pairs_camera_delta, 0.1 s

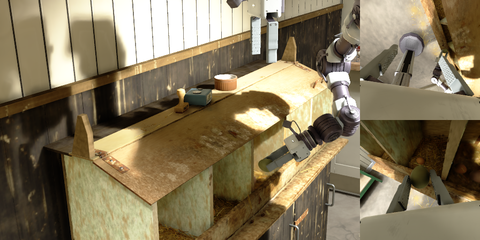R 282 147 1586, -83 54 17, 0 -31 95, 45. L 199 -160 1167, 4 95 31, -17 -30 94, 104. Camera 854, -4 -95 -31

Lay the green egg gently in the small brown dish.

R: position x=+33 y=-42 z=+9 rotation rx=+0.0 ry=-3.5 rz=-5.4 grip=-3 | L: position x=+0 y=+0 z=+0 rotation rx=+0.1 ry=+0.0 rz=+0.1
